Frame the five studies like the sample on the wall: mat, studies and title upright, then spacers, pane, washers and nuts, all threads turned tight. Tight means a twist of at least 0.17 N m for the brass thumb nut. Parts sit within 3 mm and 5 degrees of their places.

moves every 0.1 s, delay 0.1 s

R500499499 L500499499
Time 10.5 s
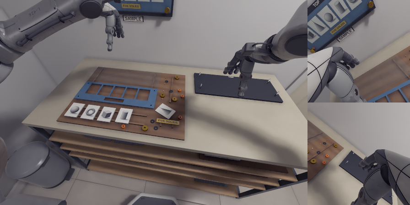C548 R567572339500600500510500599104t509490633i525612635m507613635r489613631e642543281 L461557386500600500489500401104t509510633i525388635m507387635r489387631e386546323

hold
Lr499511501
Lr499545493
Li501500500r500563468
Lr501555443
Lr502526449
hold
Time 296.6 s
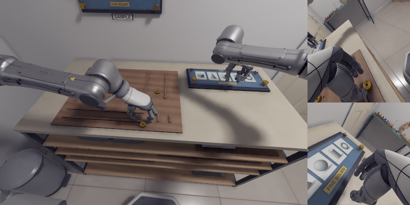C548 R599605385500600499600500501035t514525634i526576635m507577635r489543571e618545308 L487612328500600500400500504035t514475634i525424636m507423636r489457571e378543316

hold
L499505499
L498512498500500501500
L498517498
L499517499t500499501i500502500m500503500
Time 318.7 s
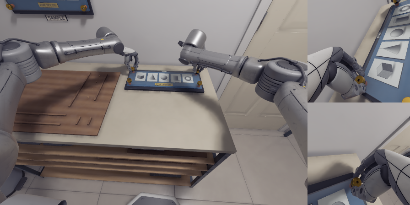C548 R563614416499600500584501554017t516535633i526569635m507567635r489545561e590559323 L466614422499600500428499431016t516465634i526434635m506431635r489454560e400550331

R500498499500528498500t500499500i500501500m500501500r500499501 L501498500500529499500t500499500i500499500m500499500r500501501
R501498499500515499500 L501498499500517499500t500499500i500499500m500498500
Ri500501499m500501499 L501498499t500499500i500498500m500498500
Rt500499500i500501500 Lt500499499i500498500m500498500
R500499498500500500500t500498499i500504500m500503500 Lt500502499i500496500m500496500
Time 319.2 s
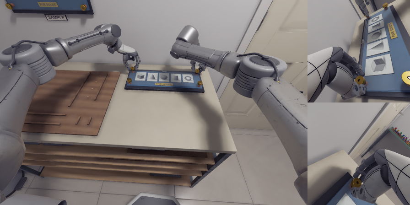C548 R563614416500600500597500523021t516533634i526570635m507569635r489544562e574558327 L466614422500600500409500459021t516467635i526432635m507429635r489455561e407553334

R500499498t500497499i500503500 Lt500503499i500496500
Rm500503500r500500501 Lm500498500
R501499498500497500500t500498500m500502500r500499505 L501498499501497500500m500501500
R501499498500487500500t500498501r500499506 L501498499501487500500t500502500i500499500r500501503
R501499498500476500500i500500501m500501501r500499506e531498494 L500499498500475501500r500501505e488489494
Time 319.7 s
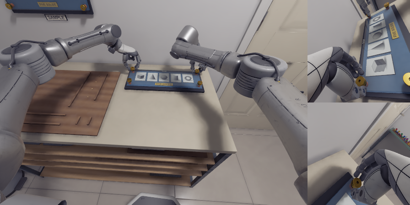C548 R563614416500600500596500526027t515530633i526573635m507573635r489544565e574558327 L467613422500600500410500455027t515470633i526428635m507426635r489455561e407553334

R501499498501466500500r500500504 L500499497500466501500t500501501i500499500r500501506
R502499498500461501500r500500503 L501499497500461500500t500501501r500500505
R501499498500456501500e544495484 L503499497501457499500i499499500r500500504e493519497
R501499499500451501500 L502499498501452500500r500500503
R501500499500448501500 L500501500501448500500m500499500
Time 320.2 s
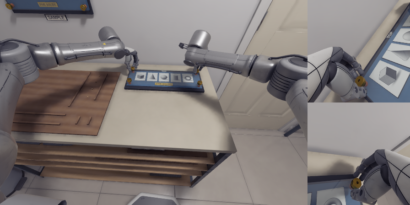C548 R563613416501600500558499582029t515528634i526573636m507573635r489543571e596555321 L467613421500600499458499409029t515472634i526427635m507427635r489456569e399550331

R501499499500447501500e531496483 L502499500501446501500r500500501
R501499499500448501500 L502500499500447501500r500500501
R501498499501452502500e511488495 L501499499500451501500
R501499500501456502500i499497500m500498500 L500500499500455501500t500497500i500501500m500501500
R501497500500458501500t501504501i499494500m500495500 L500499499500457501500t501494500i500505500m500504500
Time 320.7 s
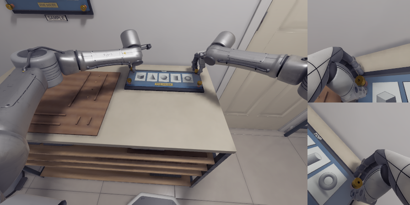C548 R563614416501600500470500595029t515528634i526573636m507573636r489543571e610551313 L467614422501600500548500412030t515472634i525426635m507426635r489456571e411557335

R500497500500458500500i500494500m500495500 L500499498499458501500
R499497500500461501500t501504500i500495500m500495500 L500500497499461502500t501495500i500505500m500504500
R499498499500466501500i500497499m500499499 L500500497499466502500i500504500m500504500
R498499498500480501500t500505499i499496499m500498499 L500499497499480501500t500498499i500501500m500501500
R499499498500503500500t501511497i499494498m500497498r500500497 L500499497499503500500t501493498i500503499m500503499r500500499
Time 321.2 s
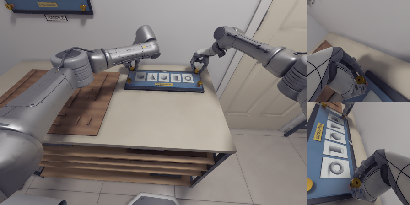C548 R563614416499600500417499555020t515531634i526568636m507568635r489543571e602554318 L467613422500600501593500462020t516466635i526432636m507430636r489456571e434560339

R500498498500523499500t501514496i499493498m500495498 L500499497499523500500t501487496i499506498m500506497r500500497e476498498
R499498497500534499500t501512497i499494498m500497499r500500497e521485490 L499499497500534500500t501486496i499508498m500507497
R498498498500539500500t501512496i499493497m500496498r500500497 L499499498500538500500t501486496i498509497m500508497r500500497
R498499498501541500500t501514496i499492497m500495498r500500497 L498499498500541500500t501487496r500500497
R497499498501542500500t501514496r500500497 L498499498500543499500t501487496r500500497
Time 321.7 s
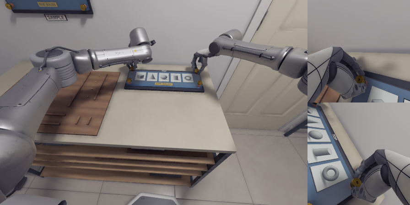C548 R563614416500600499453501588017t516533634i526567635m507566634r489543567e609548314 L467613422499600500564501423017t516464634i526432635m507430635r489456568e422559338

R497498498501544500500t501514496i498492498r500501497e495531501 L499499498500545499500t501486496r500500497e461494488
R497498499501549500500t501513496r500501497 L499499499500549499500t501486496r500499497
R499499499501553500500t501513496m499494498r500501497 L499499499499553499500t501486496i499507498r500499497
R497498500501554499500t501513496r500501498e459507521 L498499499499554499500t501486495r500499497
R498498500501553499500t500513496 L499499500500553498500t501486495e491485496
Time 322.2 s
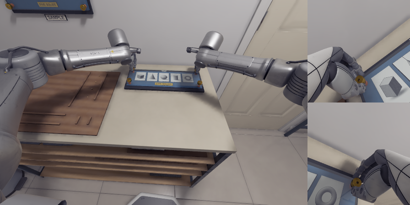C548 R563614416499600500538501592017t516534634i526567635m507567634r489544562e605556316 L467613421499600499480499402017t516464634i525432635m506430635r489455563e402555332

R498498500500549499500t500513496r500502499 L499499500500549498500t501486496r500499498
R499498500500546499500t500512496i499493498m500495498 L500499501500545499500t500487496i499506498m500506498r500499499
R499498500500540499500t500506498i500497499m500498499r500500499 L501498501500539499500t500494498i500503499m500503499
R499498500500532499500t500501500i500501500m500501500r500499501 L501498500500532499500t500499500i500499500m500499500r500501501
R499498499500520499500t500499500 L501499499500521499500t500499500
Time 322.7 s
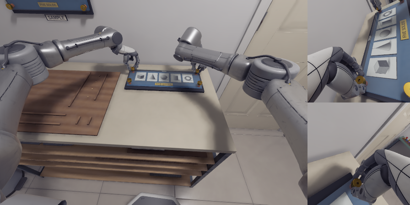C548 R563614417499600500594500535018t516533634i526567635m506567634r489546560e581559326 L466614422499600500415499447018t516466634i526433635m507431635r489454561e403553333

R499498498500509499500i500502500m500501500 L502498499500509499500t500499500i500498500m500498500
Rt500499500 Lt500500499m500498500
Rt500498500i500502500m500501500 Lt500500499i500498500m500497500
Rt499497500i500504500m500503499 Lt500502499i500497500m500496500
Lm500498500
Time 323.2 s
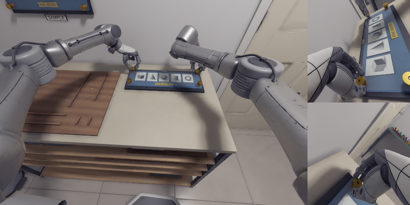C548 R563614417500600501597500523023t515531634i526570635m506570635r489545562e572559327 L467614422500600500409500459024t515469634i526430635m507428635r489455562e407554334

R501499498500497500500 L500499498500497500500i500498500
R501499498500487500500t500499500i500502500m500501500r500499503 L500499498500487500500m500501500
R501499498500475500500t500499500i500501500m500501501r500499506e532498494 L500499498500476501500t500501500r500500501e486490495
R501499497500466500500r500499506 L501498498500466501500t500502500i500499500r500501505
R502499497500461501500m501501501r500499506 L502498498500461500500r500501506e490497496
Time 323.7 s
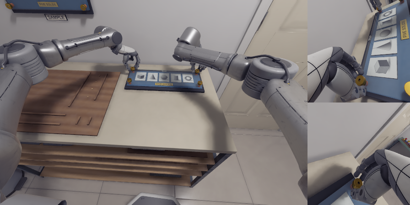C548 R562614416501600500589499546029t515529634i526574635m506573635r489544566e581558325 L466614422499600500422499438027t515470633i526428635m507427635r489455562e403552332

R502499498500455501500t500499500 L502500497500456500500m500499500r500501506e494521495
R501499499500450501500r500500503 L501500498501450500500t500501501r500500505
R501499499500447501500e540495481 L501500500501446500500
R502499498500446501500 L502498500501445501500
R502498499500448501500 L502499499501448501500r500500501
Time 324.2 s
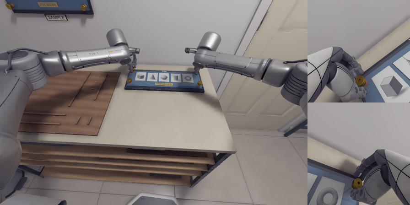C548 R563614416501600500521500598030t515528634i526574635m507574635r489544571e604556317 L467613422501600499498499400030t515472634i526427635m507426635r489456571e401557331

R501498499501452501500e511489494 L501499499501452501500
R501498500501456502500t500501500i500498500m500498500 L500500499500455501500t500497500i500501501m500501501
R502497500500458501500t501504500i500495500m500495500 L500499499499457502500t501494500i500504501m500504501
R501497500500458501500i500495500 L500499498499458502500i500505500
R499497500500461501500t501504500i500495500m500495500 L500499498499461501500t501495500i500507500m500506500
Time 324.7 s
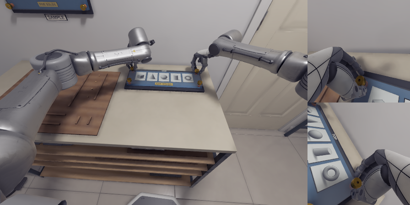C548 R563614416501600500441501581025t515530634i526571636m507571635r489544571e610551314 L467613422501600501574500432024t515469634i526429636m507428636r489456571e421561338

R498499499500467501500t500503501i500499500m500496500 L500499498499467501500t500499499i500503499m500502499e551500505
Rt500503501 L500500497t500494498i499504499m500504498r500500499
R499498498500506500500t500504499i499497499m500498499 L500499496500505501500t501488496i499505498m500506497r500500497
R499498497500525499500t501510497i499494498m499497498r500500497 L499499496500524501500t501486496i499507498m500508497
R499498497500536499500t501511496i499493498m499496498 L499499497500536500500t501487496i499508497m500508497r500500497
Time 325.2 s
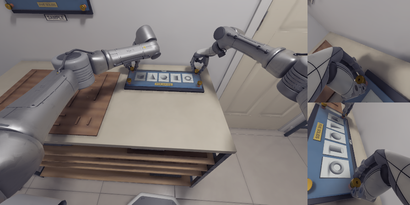C548 R563614416500600500422500563019t515532635i526568635m507566635r489544571e602554318 L467613422500600501589501454017t516464633i526432636m507430635r489456569e435562339

R499498497500541500500t501511496i499493498m500495497r500500497 L499499498499541500500t501488496i498509497r500500497e457495493
R498498498501543501500t500512496i499492498m500494497r500500497e509503494 L499499498499543499500t501488496r500500497
R497498498501544501500t500511497r500500497e500519499 L499499498499545499500t501487496i498508498r500500497
R497498498501547500500t500511497r500500497 L499499498500548499500t501487496r500499497
R497498499501551500500t500511497r500501497 L499499499500552499500t501487496r500499497
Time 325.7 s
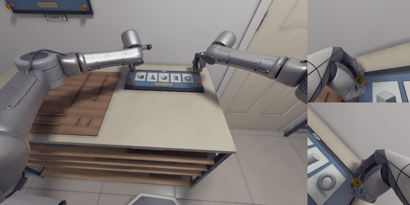C548 R563614416500600499487501599017t516534634i526567635m507566634r489544566e611554313 L467614422499600500532500405017t516465633i525433635m507431635r489456565e412559335

R497498499501554499500t500511497r500501497 L498499499500554499500t500487496r500499497
R497498500501555499500t500511497r500501497 L499499499500554498500t500486496i499507498e482488493
R498498500501552499500t500511497r500501497 L499499499500552498500t500486496r500499498
R498497500500548499500t500512496m500494498 L499499500500548499500t500486496
R498498500500544499500t500509497i499495498m500496498e441498520 L500498500500544499500t500489497i499505498m500505498
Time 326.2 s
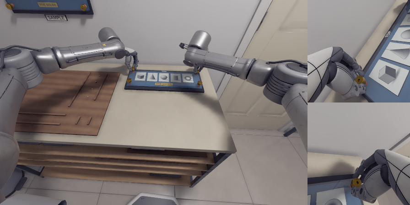C548 R563614416499600500573500568017t516533634i526567635m507566634r489545561e595559321 L466614422499600500441500420017t516465634i525433635m507431635r489455561e399555330

R498498500500537499500t500503499i500498499m500499499r500500501 L501498500500537499500t500496499i500502499m500501499
R498497500500529499500t500500501i500501500m500501500 L501498500500529499500t500500499i500499500m500499500r500501501
R499497499500517499500t500499500 L501499499500517499500t500500499
R499497498500507499500i500501500m500500499 Li500499500m500498500
R500498498t500499499i500501500m500499499 L501498498t500499500i500498500
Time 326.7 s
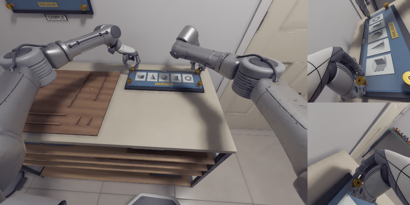C548 R563614416500600500597500523020t515532634i526568635m507569635r489546562e573559327 L467614422501600501409501459020t516468633i525432635m507431635r489455561e407556333

Rt500497500i500504500m500501499 Lt500502500i500497500m500496500
Ri500504500m500502499 Lt500503500i500496500
hold
Lt500501500
Lt500501500i500498500r500501505
Rt500499500i500501500m500501501r500498504 Lr500501506
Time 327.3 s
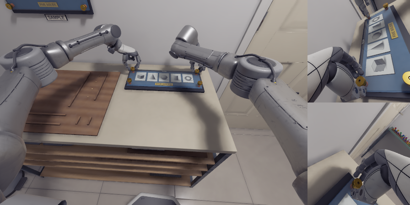C548 R563614417500600500597500522027t515529634i526572635m507572634r489546562e572559327 L467614422501600500409501459027t515471633i526428635m507427635r489455561e407556334

Rr500499506 L500498499r500501506
Rm500501501r500498507 Lr500500505
Rr500500505 Lt500501501r500500504
Rt500499500i499500500m500501500r500500504 L501499498
R501499498500494500500r500500502 L501499498500494501500
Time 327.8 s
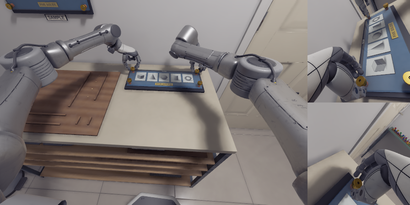C548 R563614417500600500597500522028t515528634i526573635m507573635r489543569e572559327 L466613422501600500409501459029t515472634i526427635m507427635r489457570e407556334

R501499498500483500500 L500499499500483501500e492492498
R501499497500472500500e538498492 L500498498500472501500
R501499497500463501500 L501498497500464500500
R502498498500458501500 L502499497500458500500e489511493
R502499498500452501500 L502500498500452500500e499529497
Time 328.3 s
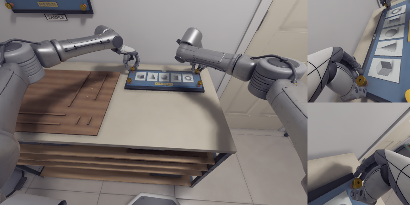C548 R562614416501600500583499556030t515528634i525573635m507574635r489543571e587558324 L466613422499600499430499429030t515472634i526426635m507427635r489457571e401550331

R501499499500448501500 L501501499501448500500
R502499499500446501500e537495482 L502499499501446500500
R502498499501446501500 L502499499501446501500
R502498499501450502500 L501499499501449501500
R501498499500454502500e506488497 L501499499500453502500
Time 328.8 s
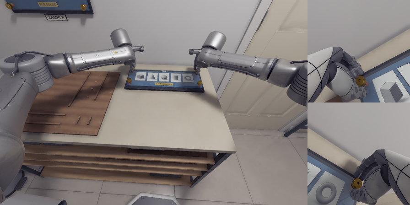C548 R563614416501600500504500600030t515528634i525573635m507574635r489543571e608555315 L467613422501600500515499401030t515472634i526426635m507427635r489457571e406560333

R501498500500457501500t500502500i500497500m500497500 L500499499500456502500t501496500i500502500m500503500
R501497501501458501500t501504500i500496500m500496500 L500500498499458501500t501494500i500504500m500504500
R500498500500459501500i500496500 L500500498499458501500
R500498499500464501500t500503500i500496500m500496500 L501499498499463501500t501496500i500504500m500504500
R499498498500471501500t500503500i500496500m500496500 L501500497499471501500t500501500i500504500m500504500
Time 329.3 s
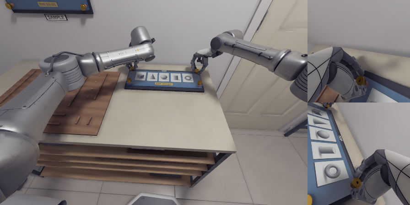C548 R563614417500600500431500572023t515531634i525570635m507570635r489543571e606553316 L467613422501600501582499443022t516468634i526430635m507430635r489457571e428563339

R499498498500492500500i501500500 L500500497499492501500t500498499i500499500m500501500e518498501
R499498498500514499500t500501500i500499500m500501500 L499500497499514501500t501492498i499501499m500503498r500500499
R500498497500530499500t500507498i499497499m500499499r500500499e522488489 L499499496500530501500t501486496i499504498m500506497r500500497
R499498497500538500500t501512497i498492498m500495498r500500497 L499499497500538500500t501487496
R498499498501542500500t501514496e514495492 L499499498500542499500t501487496i499507498m500507497r500500497
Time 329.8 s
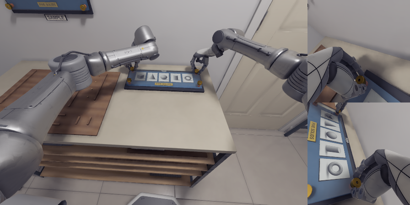C548 R563614416500600500430501571020t516532634i526569636m507568635r489543571e606552316 L467613422499600501583501444018t516465634i525431635m507430635r489456570e429563339

R497499498501543500500t501513496i499490497m500493497r500500497e506517495 L498499499499544499500t501488496r500500497
R498499498501545501500t501513496m500494498r500500497 L498499499500546499500t500488496r500500497
R498499499501549500500t501513496r500500497 L499499499500549499500t500487496r500499497e462494488
R497499499501552499500t501513496r500500497 L499498499500552499500t500486496i500505499r500499497
R497499500501553499500t501513497r500501497 L499499500500554499500t500487496r500499497
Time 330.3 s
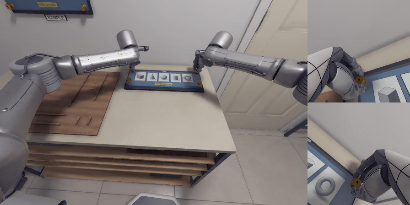C548 R563614416500600499504501600017t516534633i526568635m507567635r489544566e609555314 L467613422499600500516500401017t516465634i525432634m507431634r489456565e406561333

R497498500501553500500t501513497r500501497 L499499500500553498500t500487496r500499497
R498498500500551499500t501514496r500501497 L499499500500550498500t500486496m499506498e499485502
R498499500500547499500t501514496i498492498 L500499501500547499500t500486496r500499498
R498499500500542499500t500508498i499496499m500497499e441501518 L500498501500542499500t500492498i499503499m500503499r500499500
R498498500500535499500t500501500i500499500m500499500r500500501 L501498500500535499500t500499500i500501500m501500500r500500501
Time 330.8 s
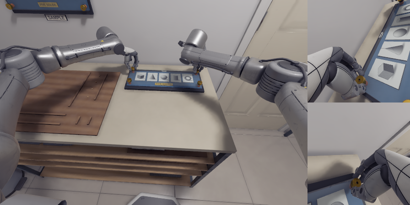C548 R563614417499600500582501557017t516534634i526567635m507566635r489545562e588560324 L466614422499600500430499428017t516465634i526433635m506432634r489455561e400555331

R499498500500525499500t500499500i500501500m500501500 L502498500500525499500t500501500i500499500m501499500r500501501
R499499499500513499500 L502498499500513499500i500499500m500499500
Rt500499500i500501500m500501500r500500501 Lt500500499i500498500m500498500
Ri500502500 Li500498500m500498500
Rt499496500i500504500m500504500 Lt500501499i500497500m500497500
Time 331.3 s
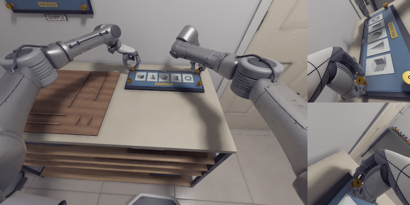C548 R563614416500600500598500522021t515532634i526569636m507569635r489545563e572559327 L466613422500600500409500459021t515468634i526431635m507430634r489455562e407557334

Rm500504499 Lt500501500i500498500m500499500
R500499499500498500500 L500499499500499500500t500501500
R501499498500490500500i500502500r500499501 L500499499500490500500
R501499497500479500500i500501500r500499504e529498495 L500499499500478501500r500500501
R502498497500468500500m500500501r500499506 L500498498500468501500t500502500i500499500m500499500r500501505
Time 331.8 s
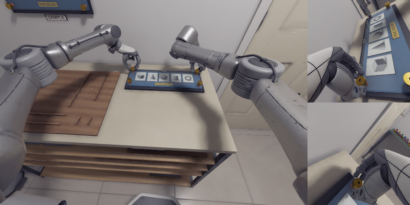C548 R562614416501600500596499528029t515528634i526573636m507573634r489544563e575559326 L466614422500600500411500454025t515469634i526429635m507428634r489455562e406556333

R502498498500461501500r500500506 L502498497500461500500i500498501m500498501r500501506e486503493
R502499498500456501500r500500504 L503499497500456500500t500502501r500501506e494522494
R501500499500450501500 L502500498501450500500r500500505
R501499499500447501500r500500501e542496480 L501500499501447500500t500501500
R502499498500446501500r500500501 L501499499501445500500r500500502
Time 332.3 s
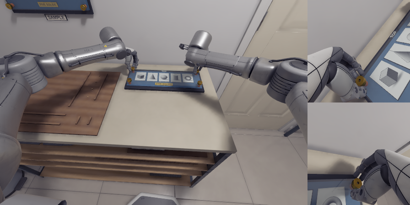C548 R563614416501600500552500585029t515528634i526574636m507573635r489544570e599557319 L467613422500600499465499406029t515472634i526427636m507426635r489456569e400560330

R502498498501447501500 L502500499501447501500
R502498499501451502500e514489493 L501500499500451502500
R502498500500455502500t500501500i500497500m500498500 L501499499499455501500i500503500m500501500
R501497501500458501500t501505500i500494500m500495500 L500499499500457501500t501496501i500506500m500505500
R500497501500459501500i500494500m500495500 L500500498500457502500i500506500
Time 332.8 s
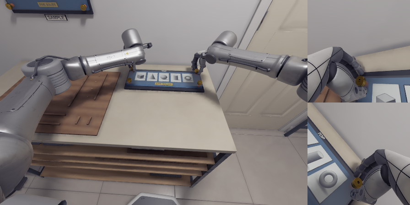C548 R563614416501600500464501593029t515528634i526573636m507573635r489544571e611552313 L467613422501600500553500415029t515472634i526427636m507427635r489456571e416565336

R500497500500461501500t501505500i500495500m500495500 L500500498499460502500i500505499m500505500e556498509
R499498499500465501500t500501500i499498500 L501500498499466501500t501495500m500504500
R498498498500478501500t500504499i499496499m500498499r500500499 L500499497499479501500t500496499i499503499m500502499
R498498497500501500500t501510497i499493498m500497498r500500497 L500499496499501501500t501491497i499505499m499505498r500500498
R500498497500522499500t501515495i499492497m500495497e517493493 L500499496499521500500t501487495i499507498m499508496r500500497
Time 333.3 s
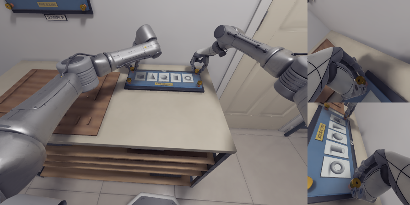C548 R563614416499600500416499554020t515532634i526568636m507567635r489544571e600555319 L467613422500600501593500463019t516467635i526433635m507430636r489456571e438565339

R500498497500534499500t501515496r500500497 L499499497500534500500t500490497m500507497r500500497
R499498497500540500500t501515496i498490497m499494498r500500497 L498499497500540500500t500489497i498509498m500508497r500500497
R497498497501543501500t501514496r500500497e511503493 L499499498499543500500t500488496i498508497r500500497e456497491
R497498498501544500500t501513496r500500497e502521497 L499499498499545499500t500488496r500500497
R497498498501546500500t501513496m500494498r500501497 L499499498499547499500t500487496r500499497
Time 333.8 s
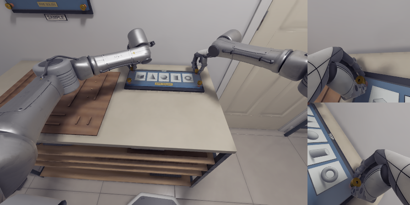C548 R563614416500600499460501592017t516534634i526568636m506566634r489544566e610550313 L467613422499600501557501418017t516466634i526434635m507432635r489456567e418565336

R497498499501551500500t500512496r500501497 L498499498500551499500t500487496i499507498r500499497
R497498499501553500500t500512496m500495498r500501497 L498498498500553499500t500487496r500499497e469491489
R497498499501553499500t500512496i498491497 L498498499500553498500t500487496r500499497
R497498500501552499500t500512497m500496499r500501498 L499499499500552498500t500487496
R497498500501550499500t500512497 L499499500500549499500t500487497r500499499e504487504
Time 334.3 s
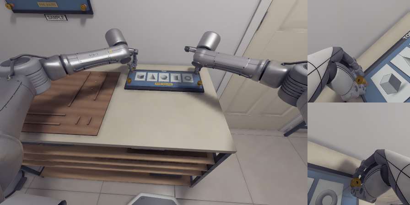C548 R563614416499600500548501588017t516534634i526568636m506565634r489545562e601558318 L467614422499600500470499405017t516466634i526434635m507432635r489455562e400561330

R498498500500546499500t500511497i499493498e440498522 L499498500500546499500t500489497i499506498m500505498r500499499
R498498500500539499500t500505499i500497499m500499499 L500498500500540499500t500495499i500503499m500502499
R498498500500532499500t500500499i500501500m500501500r500499501 L500498500500533499500t500500499i500499500m500499500r500501500
R498498500500520499500 L501498500500520499500r500501501
Rt500499500i500501500m500501500 L501498499500508499500t500500499i500499500m500499500
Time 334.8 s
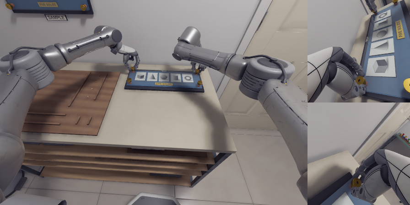C548 R563614416499600500595501530019t516532634i526568636m506566635r489545561e576559326 L466613422499600500412500453018t516467634i526434635m507432635r489454560e406558333

Ri500501500 Lt500500499i500499500m500498500
Rt500498500i500502500m500501499 Lt500501500i500498500m500497500
Rt499496500i500504500m500503499 Lt499503500i499496500m500496500
Rt500497500m500503499 Li500497500
R501499498500496500500 L501499499500496500500i500497500r500500502
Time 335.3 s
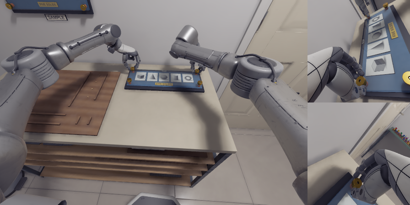C548 R562614417500600500597500523024t515530634i526571636m506570635r489545562e572559327 L466613422500600500409500459024t515469633i526431635m507428635r489455561e407558334

R501499498500486500500m500501500 L500499499500486500500t500501501i500498500r500501505
R501499497501475500500 L500499498500474501500t500501501i500498500r500501506
R501498497501464500500i500501500r500500501e546497489 L500499497500464501500r500501506
R502498498500457500500m501501501r500499505 L502499497500458500500r500501505e489513493
R502499498499452501500r500499506 L503499498501452500500e500527496
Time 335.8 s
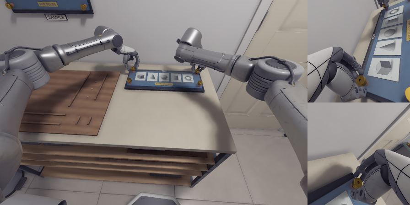C548 R562614416501600501584499554028t515528634i526574636m506572634r489545562e587558324 L466613422499600499428499430029t515472634i526427635m507427635r489456567e401556331

R501500499500448501500r500499506 L502500499501447500500r500500502
R502499499500446501500t500499500m500501500r500500505 L501499500501445500500r500500501
R502499498500446502500e530494484 L502498499501446501500
R502498499500450502500r500500502 L501499499500449501500
R502498499501454502500i500499499r500500501e508488496 L501499499500454501500
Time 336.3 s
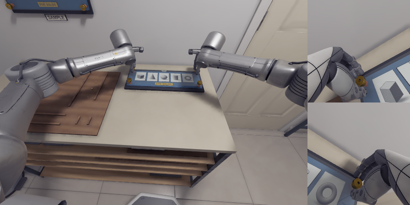C548 R562614416501600499505501600030t515528634i526574636m507574635r489544570e608555315 L467613422501600500514500401029t515472634i526427635m507427635r489457571e406566332

R501498500501456501500t500502500i500495499m500497500 L500499499500456501500t501497500i500503500m500503500
R501497501501458501500t501504500i500494500m500495500 L500499498500457502500t501495500i500505500m500505500
R500497500500459501500i500496500 L500500498499458502500
R500497500500463501500t500503500i500496500m500495500 L501499498499463501500t501496500i500505500m500505500
R499498499500470501500t500503501i500499500m500496500 L501499498499470501500t500500499i499500500m500501500
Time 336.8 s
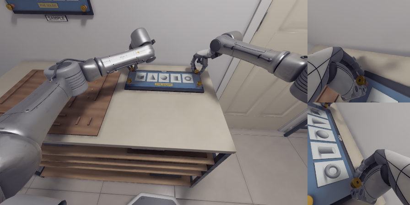C548 R563615417500600500432500573023t515531634i526569636m507570635r489544571e607554316 L467614422501600501581500442021t516468634i526431635m507430635r489457571e429569338

R498498497500490500500 L500499497499490501500t500495498i499502499m500503498r500500499
R499498497500512499500t500501500i499498500m500499500 L500499497499512501500t501489497i499504498m500506497r500500497e488499499
R500498497500529499500t500507498i499496499m500498499r500500499e521492491 L499499497500529500500t501488497i499506498m500508497
R499498498500538500500t501511496i499493498m500494497r500500497 L499499497500537500500t500491498m500506498r500500497
R499499498500541500500t501511497 L499499498500541500500t500490498m500507498r500500497
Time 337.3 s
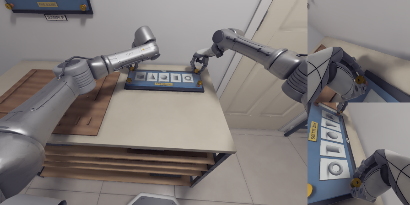C548 R563614416500600500429500570019t516532634i526569636m507567636r489544571e606553316 L467613422500600501584501445018t516465633i525432635m507430635r489457569e431568338

R498499498501543501500t501512497i499491498m500491497r500500497e507513495 L499499498499544500500t500488496i499507498m500507497r500500497
R498498498501545500500t501514496r500500497e498527499 L498499498499546499500t501488496r500499497
R498498498501549500500t501514496r500500497 L499499499500549499500t500488496r500499497
R497499499501552500500t501512496r500500497 L498499499500552498500t500488496r500499497e465493488
R497499499501554499500t500510497i498492497m499493497r500501497 L498498499500554498500t500488497i500505499r500499497
